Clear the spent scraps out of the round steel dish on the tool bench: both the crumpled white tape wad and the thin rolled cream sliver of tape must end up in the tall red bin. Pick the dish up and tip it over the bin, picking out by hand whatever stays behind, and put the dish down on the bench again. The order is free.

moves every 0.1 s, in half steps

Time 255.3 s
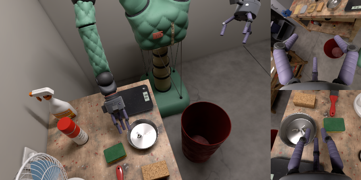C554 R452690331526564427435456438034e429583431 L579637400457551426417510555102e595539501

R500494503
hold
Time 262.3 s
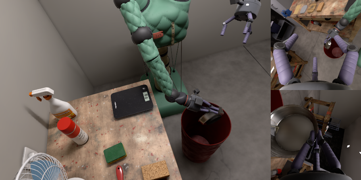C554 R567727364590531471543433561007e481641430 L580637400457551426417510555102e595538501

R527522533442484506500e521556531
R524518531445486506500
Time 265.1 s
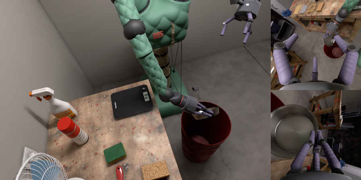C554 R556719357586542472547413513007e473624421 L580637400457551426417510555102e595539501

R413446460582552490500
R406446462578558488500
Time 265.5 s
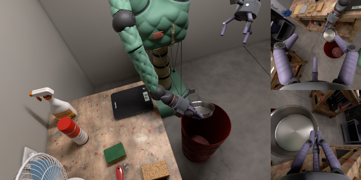C554 R539709349578553467534419451007e465609418 L580637400457551426417510555102e595539501

R382448463568568484500
R369450462560568485500
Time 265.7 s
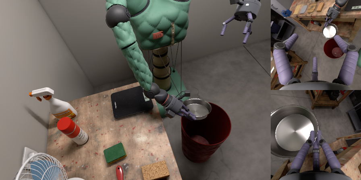C554 R530705346574557463519431430007e459603418 L579637400457551426417510555102e595539501

R356450462551568486500
R349452464539564488500
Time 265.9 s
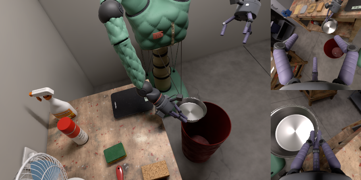C554 R518701342568560458501442418007e454597418 L579637400457551426417510555102e595539501

R345454463527560489500
R344460467518556491500
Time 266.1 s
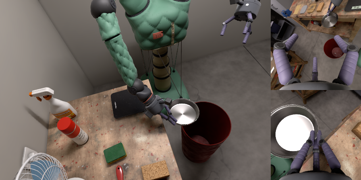C554 R505698338562563452484450415007e447591420 L579637400457551426417510555102e595539501

R344464467511552493500
R343466469505550497500
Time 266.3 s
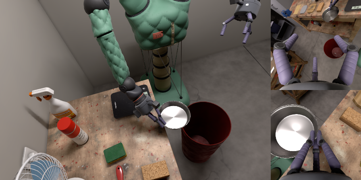C554 R492695335555563445469454417007e442588422 L579637400457551426417510555102e595539501

R343470469503550497500
R347476470501552498500e453486521
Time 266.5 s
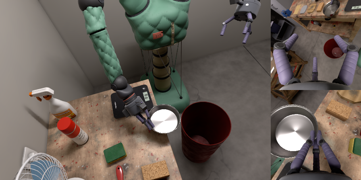C554 R479692332547564438457455421007e437586424 L579637400457551426417510555102e595539501

R354488471501552498500
R380516477500544500500
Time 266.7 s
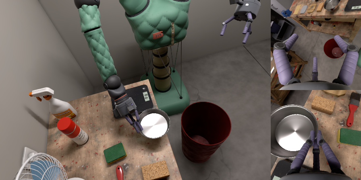C554 R466691329537564432445456429007e433585426 L579637400457551426417510555102e595539501

R409546483500532500500
R446560493500520500500
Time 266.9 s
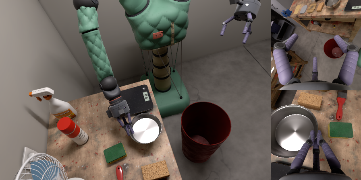C554 R458693328530564429439456434007e431588427 L579637400457551426417510555102e595539501

R476554498
R493538502
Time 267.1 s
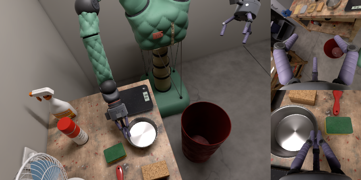C554 R453700327526564428435456438007e431593427 L579637400457551426417510555102e595539501

R502520504
R503508503
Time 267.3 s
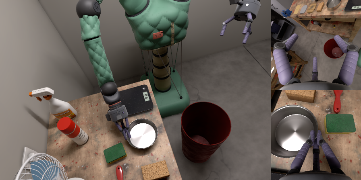C554 R453703327525564427435455438007e431596426 L579637400457551426417510555102e595539501

hold
hold
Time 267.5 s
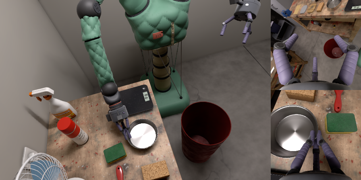C554 R453704327525564427435455438007e431596426 L579637400457551426417510555102e595539501

R502496504500500497500
hold
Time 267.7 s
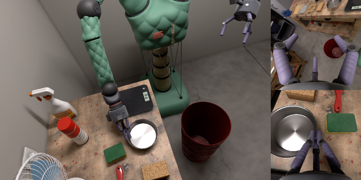C554 R453704326526564427435455438007e431596426 L579637400457551426417510555102e595539501

hold
hold
R500496503500500500519
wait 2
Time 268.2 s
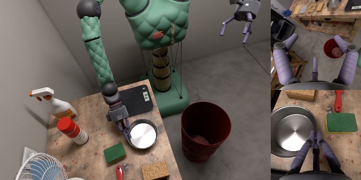C554 R453704327526564428435456438007e431596426 L579637400457551426417510555102e595539501

hold
hold
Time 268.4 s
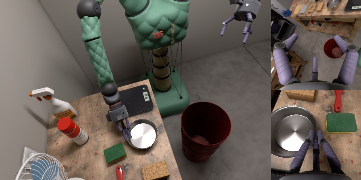C554 R453703326526564427435456438019e431596426 L579637400457551426417510555102e595539501

hold
hold
hold
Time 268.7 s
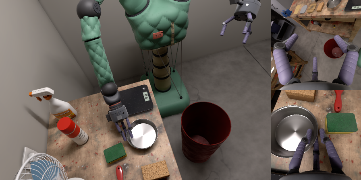C554 R453704327526564428435456438026e431596426 L579637400457551426417510555102e595539501

R502490504
R499478507
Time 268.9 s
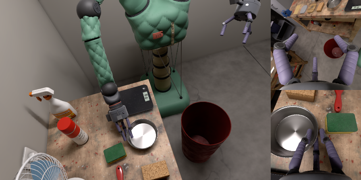C554 R453703327526564428435456438026e431596426 L579637400457551426417510555102e595539501

R497458513500500500510
R495438522
